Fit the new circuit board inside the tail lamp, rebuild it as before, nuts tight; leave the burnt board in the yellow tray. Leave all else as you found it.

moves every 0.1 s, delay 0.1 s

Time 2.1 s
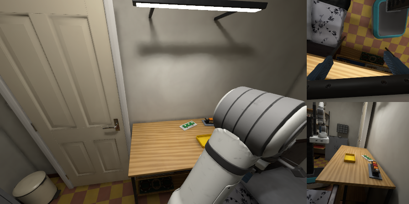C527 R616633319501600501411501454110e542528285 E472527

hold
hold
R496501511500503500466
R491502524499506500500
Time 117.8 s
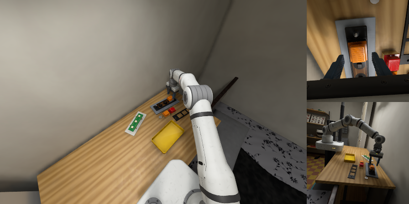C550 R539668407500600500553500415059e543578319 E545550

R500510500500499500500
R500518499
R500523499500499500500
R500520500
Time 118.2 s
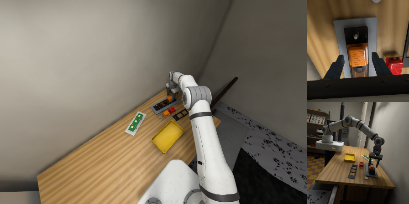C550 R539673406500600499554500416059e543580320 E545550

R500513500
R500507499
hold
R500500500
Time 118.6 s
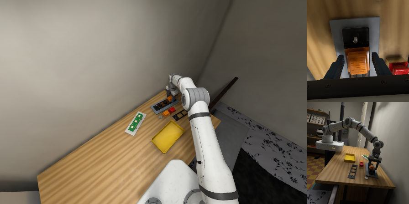C550 R539679406500600500554500416059e543584321 E545550

R500500500500500500481
hold
hold
hold
hold
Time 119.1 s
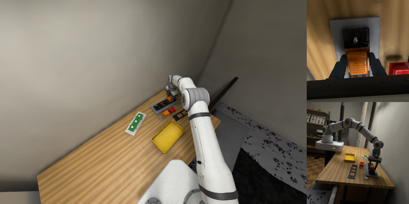C550 R539679406500600500554500416046e543584321 E545550

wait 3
R500493500
R500487500
R501484499
R503487496
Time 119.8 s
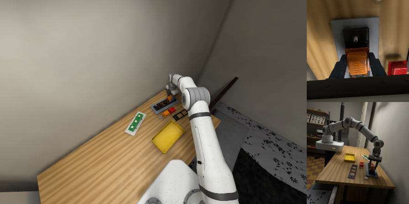C550 R539676406500600500554500416045e543582321 E545550

R509492488
R516497480
R524502470
R529508464500501500500
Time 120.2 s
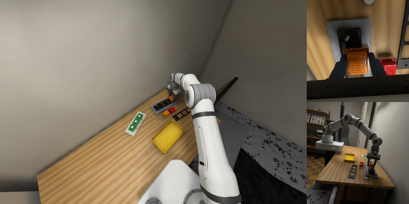C550 R543673402500600500554500416045e545575318 E545550

R526518467
R520526475
R511525486
R505517494
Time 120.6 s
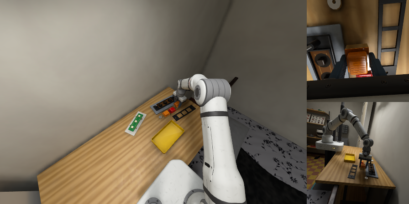C550 R553680388500600500553500415045e551566314 E545550

R501508498
R500503500500500500514
R500501500
hold
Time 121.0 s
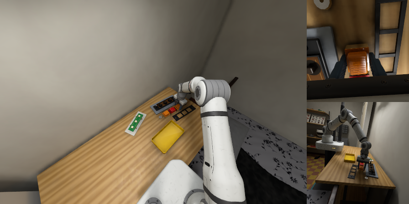C550 R555685387500600500553500415047e551568314 E545550

hold
hold
hold
R500494500
R500486500
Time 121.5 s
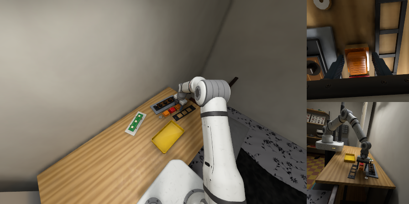C550 R555685387500600500553500415059e551568314 E545550

R499475500500501500500
R497467501500504500500
R491470504500515500500
R483479508500528499473
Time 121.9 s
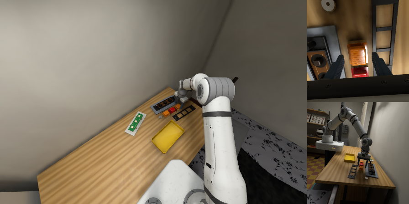C550 R554675387500600500551500414059e551563311 E545550

R476490511500540499500
R471497513500547500500
R469500513500550500500
R469500514500551499500
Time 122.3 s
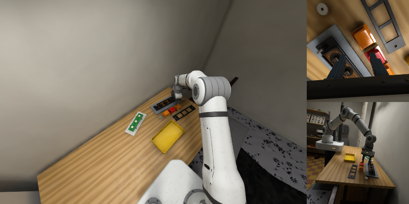C550 R545670391500600500499500400046e546563312 E545550

R469500514501551499500
R471500513501549500500
R477500510501539500500
R485500507500527500500
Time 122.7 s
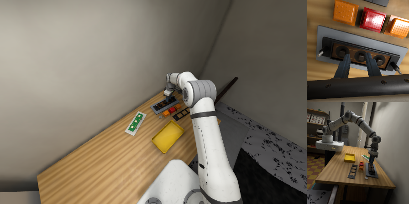C550 R531670398500600500431500428032e539569315 E545550

R492500504500514500500
hold
hold
hold
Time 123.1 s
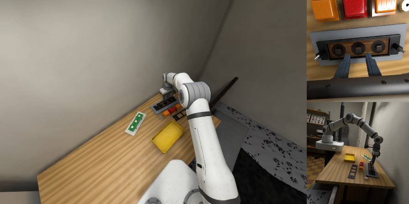C550 R527670400500600500415500447032e537572316 E545550

hold
R500504499
R500510499
R500519499
R500524500
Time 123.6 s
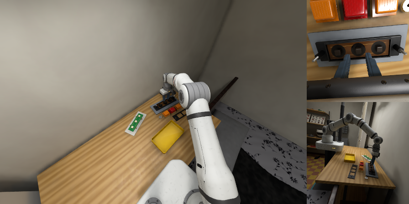C550 R527672399500600500415500447032e537573316 E545550

R500521499
R500514499
R500507499
R500503500
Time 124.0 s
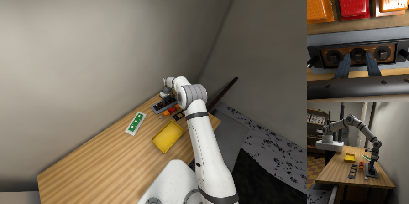C550 R527680399500600500415500447032e537577318 E545550

hold
R500500500500500500480
hold
hold
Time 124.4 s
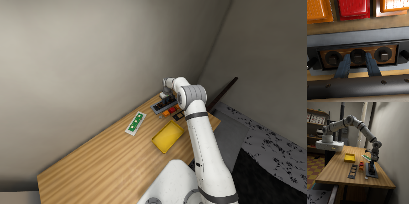C550 R527681399500600500415500447032e537578318 E545550

hold
hold
hold
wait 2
R500492500
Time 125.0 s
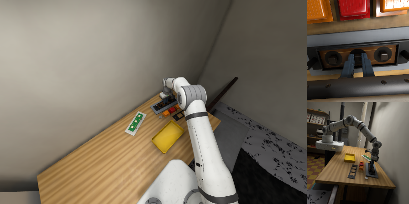C550 R527681399500600500415500447015e537578318 E545550

R500483500
R500470499
R500462495
R499464485500499500500
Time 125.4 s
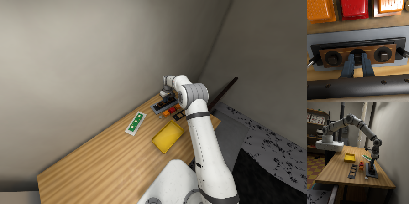C550 R527674399500600500415500447015e537574317 E545550

R499474473500498500500
R499485458500497500500
R499494445500496500500
R499498437499495500500
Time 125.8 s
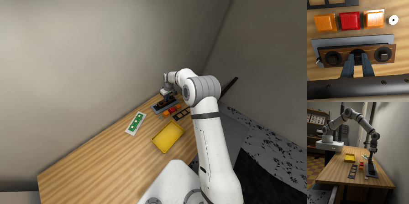C550 R527663388500600500417500445015e537558307 E545550

R499499435499495500500
R498500435499495500500
R499500434499495500500
R499501434499495500500
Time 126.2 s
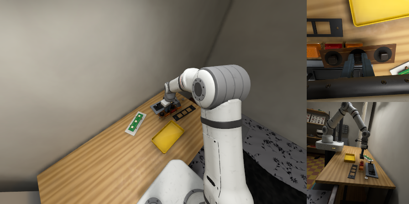C550 R526663361500600500421500439015e537541293 E545550

R499504436499496500500
R499515441500496500500
R499524448500496500500
R499524463499497500500
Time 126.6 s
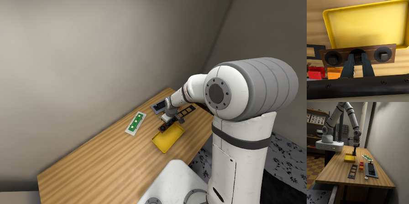C550 R525666334500600501425501434015e536531280 E545550

R499518478
R500510490
hold
hold
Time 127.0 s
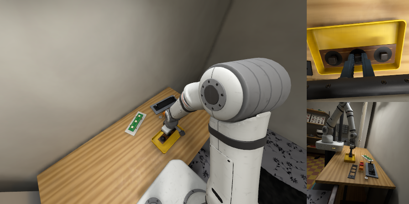C550 R524674322500600500427500432015e534532281 E545550

hold
R503503501
R506509501
R505519501
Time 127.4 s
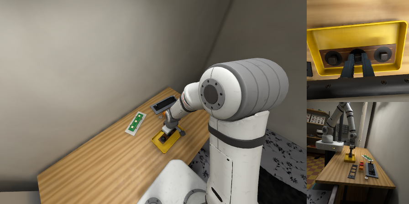C550 R525675322500600500427500432015e535533282 E545550

R502526500
R500523500
R500516500
R500508500
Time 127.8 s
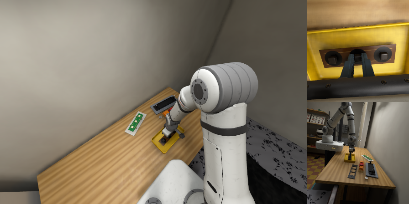C550 R526684322500600500427500432015e534538289 E545550

R500504500500500500517
hold
hold
hold
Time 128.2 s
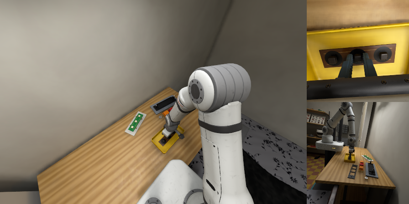C550 R526686322500600500427500432026e533540291 E545550

hold
hold
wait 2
R500493500
R500485500
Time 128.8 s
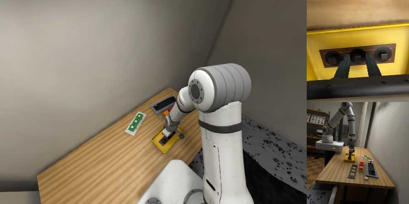C550 R526686322500600500427500432032e533540291 E545550

R500475500
R499468500
R492472503500499500500
R482481507500497500500
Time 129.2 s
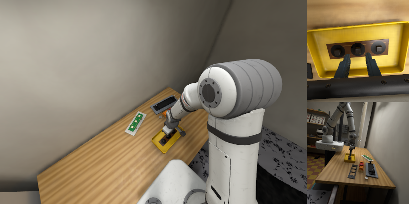C550 R526675323500600500427500432032e535534283 E545550

R469492514500494500500
R458498520500493500500
R450500523500492500500
R446500525500491500500
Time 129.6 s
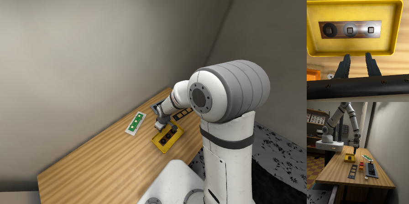C550 R511671330500600500433500426032e529534282 E545550

R444500525500490501500
R444500525500490501500
R444500525500490500500
R445501525500491500500
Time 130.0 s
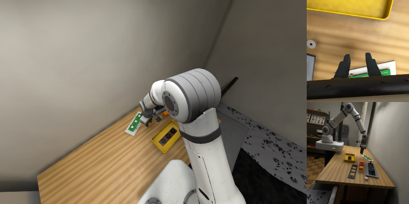C550 R487671341500600500445500417032e517541286 E545550

R450501523500492501500
R457500519500493501500
R470500513501494501500
R482500508
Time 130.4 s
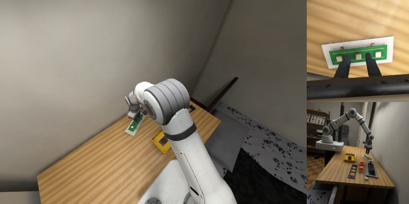C550 R467671350500600499455500411032e506551291 E545550

R492500504500499500500
hold
hold
hold
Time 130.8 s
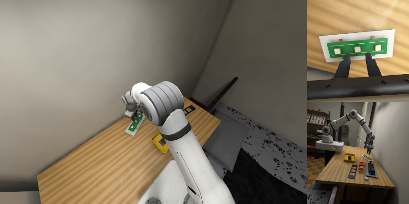C550 R463671351501600500457500410032e503554292 E545550

hold
hold
R500504500
R501510500
R501519500
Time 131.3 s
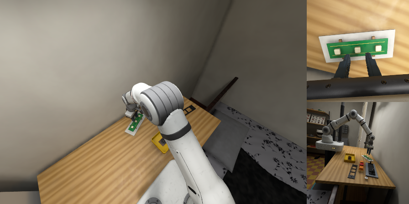C550 R463672352500600500457500410032e503554292 E545550

R501525500
R501521500
R501514499
R500507500
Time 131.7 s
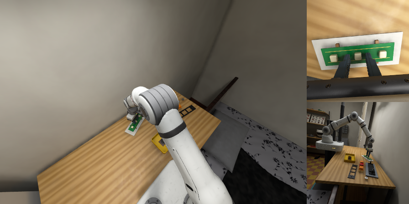C550 R464681351500600500457500410032e501559295 E545550

R500503500
R500501500
R501500500500500500480
hold
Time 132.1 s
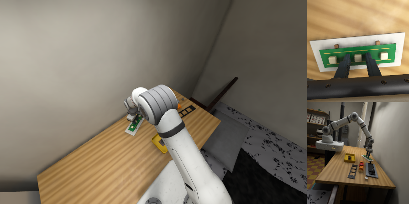C550 R464683352500600500457500410032e501560296 E545550

R500500500
hold
hold
hold
R500493500
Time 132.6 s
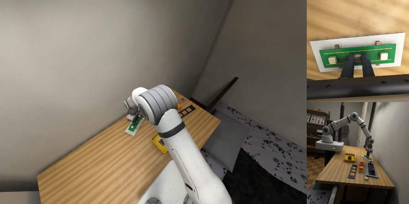C550 R464683352500600500457500410015e501560296 E545550

R502485501
R508472506500502500500
R517462513500504500500
R528461522500507500500
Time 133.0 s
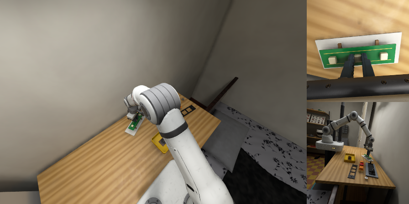C550 R466676353500600500456500410015e503557294 E545550

R538468530500510500500
R545481535500512500500
R548492537500513500500
R548497538500513500500
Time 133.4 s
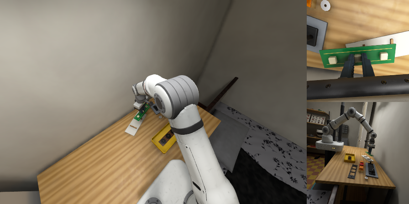C550 R481663364500600500444500417015e514551296 E545550

R548499538500513500500
R549500538500513500500
R549501538501512499500
R548500537501512499500
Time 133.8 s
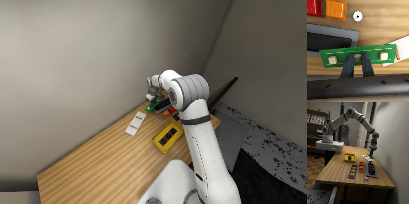C550 R502662381499600499429499430015e525556304 E545550

R545501535500512500500
R539505530500510500500
R530512523501508500500
R517522514501505499500
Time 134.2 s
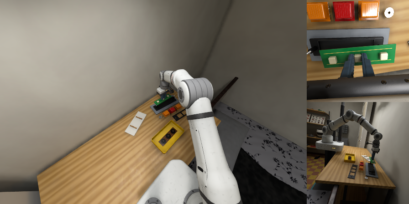C550 R522663395500600499418499443015e534566312 E545550

R508529507
R503527502500501500500
R501519500
hold
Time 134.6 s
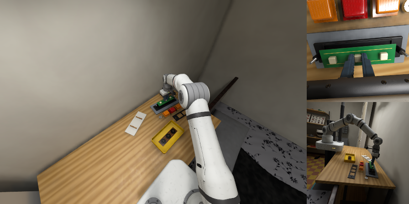C550 R527674399500600500415500447015e537574316 E545550

R499502500
hold
hold
hold
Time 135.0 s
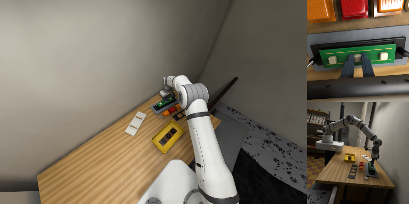C550 R527677399500600500415500447015e537575317 E545550

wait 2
R500501499
R500503499
R500504500
R500505500
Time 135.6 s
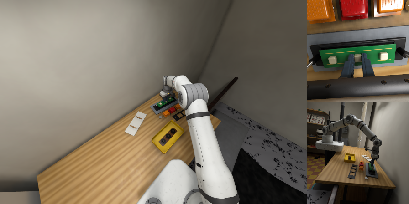C550 R527677399500600500415500447015e537575317 E545550

R500505500
R500505500
R500506500
R500506499
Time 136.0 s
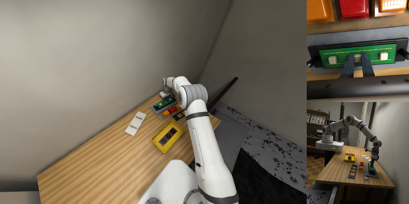C550 R527679399500600500415500447015e537577318 E545550

R500504499
hold
hold
R500500500500500500517
hold
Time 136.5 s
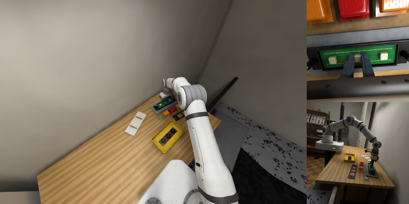C550 R527681399500600500415500447015e537578318 E545550

hold
hold
hold
hold
